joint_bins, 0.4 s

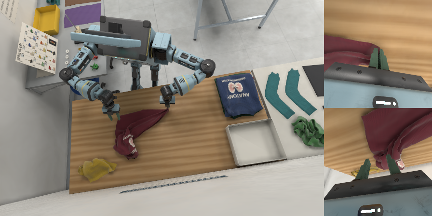R joints 123 18 -94 98 68 -75 67, 573 -5 137, 46 13 -88, -28 96 -1, 46. L joints 122 80 -101 134 81 -82 65, 378 345 69, 10 2 -99, -17 98 0, 4. Torso joints 394. Base. Camera 781 495 1270, -30 -15 -94, -22 97 -9

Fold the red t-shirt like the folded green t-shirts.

115 133 118 139 137 121 144 107 128 128 128 128 128 128 128 0 128 128 128 128
